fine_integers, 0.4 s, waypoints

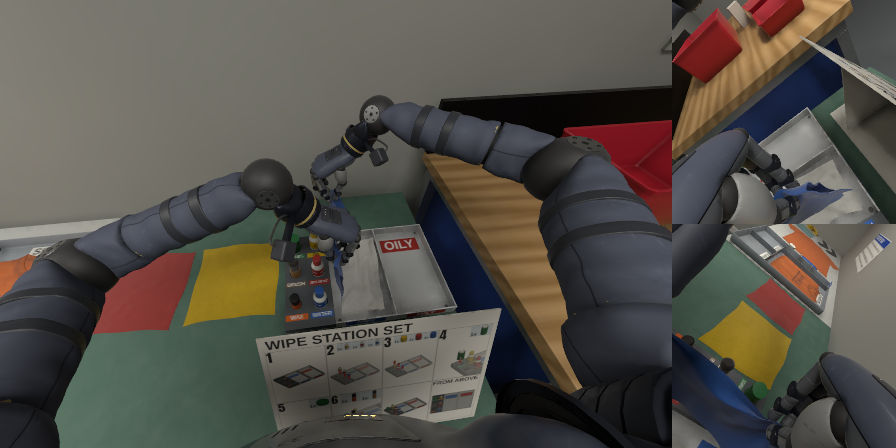R 570 -53 262, 0 0 -100, 1 100 0, 0, tips 15 32 125, 22 47 125, 4 46 125, -13 47 122, -28 49 109. L 388 -54 262, 0 0 -100, 0 100 0, 0, tips 16 -38 124, 22 -52 126, 4 -51 125, -13 -48 122, -27 -49 110. Base. Head -8 50. Camera 126 -11 687, 64 -9 -77, -14 -99 0
56977,-5339,26229,96,31399,-1,0,1488,3211,12454,2169,4691,12455,368,4558,12460,-1254,4704,12209,-2774,4883,10912,38782,-5384,26217,-39,-31379,-6,0,1577,-3790,12366,2219,-5211,12614,447,-5073,12494,-1260,-4770,12181,-2721,-4920,10962,0,0,0,-1371,8735

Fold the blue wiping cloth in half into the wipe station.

57035,-5331,26238,88,31386,-4,0,1579,4642,12045,2059,4076,12166,437,4349,12308,-1253,4759,12208,-2771,4946,10913,38723,-5412,26204,-32,-31372,-10,0,1660,-4881,11982,2073,-4316,12281,439,-4884,12352,-1232,-4731,12116,-2798,-4981,10959,0,0,1,-1346,8730
